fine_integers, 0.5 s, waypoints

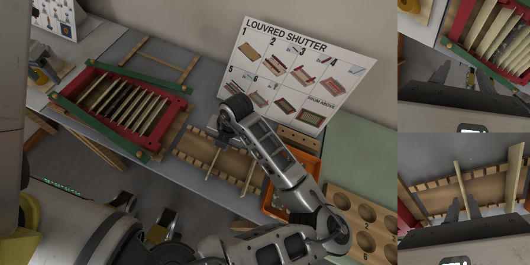R 386 -238 933, 0 0 -100, -10 -99 0, 22. L 354 322 1043, 0 0 -100, 16 -99 0, 60. Base. Camera 127 -220 1486, 45 11 -89, 34 -94 6
38573,-23812,93346,31337,-1573,-65,2177,35383,32210,104264,31283,2545,23,5978,0,0,0

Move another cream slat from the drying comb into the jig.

38629,-23831,91300,31333,-1674,6,0,35382,32212,104266,31284,2547,24,5978,-19,-6,-2
